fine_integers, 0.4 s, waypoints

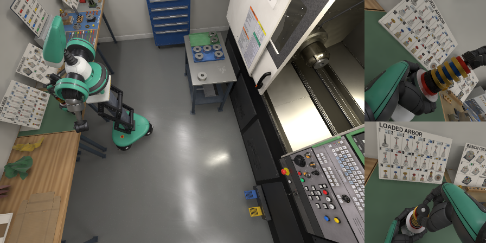R 401 -23 212, 14 34 -93, 92 -40 -1, 16, tips 15 26 124, 15 69 125, 7 45 63, -10 42 56, -22 41 51. L 405 -35 86, 31 -95 -3, -95 -31 9, 64, tips 15 -10 124, 21 -88 125, 4 -89 126, -12 -93 122, -28 -90 109. Base. Camera -684 943 1361, -4 -43 -90, -99 13 -2
40139,-2342,21210,-24242,-15809,-4472,1616,1518,2582,12428,1515,6903,12511,650,4494,6274,-1032,4205,5643,-2183,4143,5125,40484,-3474,8562,14899,-9870,13575,6425,1457,-954,12403,2090,-8820,12548,434,-8938,12552,-1247,-9255,12177,-2769,-9019,10879,0,0,0

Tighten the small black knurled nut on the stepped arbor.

40145,-2384,21036,-25973,-13542,-4659,138,1727,4248,12003,1735,5147,12026,652,4497,6266,-963,4128,5702,-2166,4208,5042,40583,-3381,8587,14947,-9865,13554,4981,1918,-2646,12238,2069,-8196,12564,397,-8672,12516,-1257,-9013,12192,-2557,-9190,10789,36,-7,4
